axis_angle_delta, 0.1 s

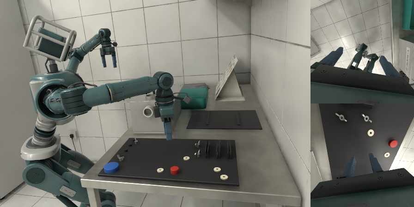R 452 -487 99, 0 0 -100, -17 -98 0, 41. L 327 330 302, 0 0 -100, 49 -87 0, 110. Base. Camera 222 -1293 464, 22 94 -27, 96 -26 -10

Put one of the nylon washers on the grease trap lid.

right position: -0.4 -2.5 -3.1; rotation: -0.02 0.00 1.00 9.9
left position: 0.0 0.0 0.0
base: 0.0 0.0 0.0
